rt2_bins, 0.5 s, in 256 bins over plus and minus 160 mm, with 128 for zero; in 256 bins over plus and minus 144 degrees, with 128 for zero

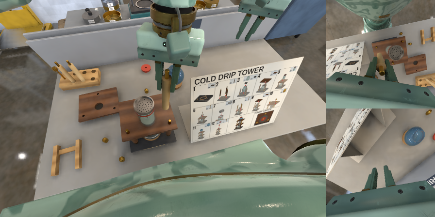R 501 -391 1022, 0 0 -100, 58 81 1, 19. L 335 -70 1050, -18 10 -98, 43 90 1, 21. Base. Camera 152 -16 1295, 45 -11 -89, -24 -97 0

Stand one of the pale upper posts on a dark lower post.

0 128 128 128 128 128 128 210 105 124 112 128 128 131 255 128 128 128
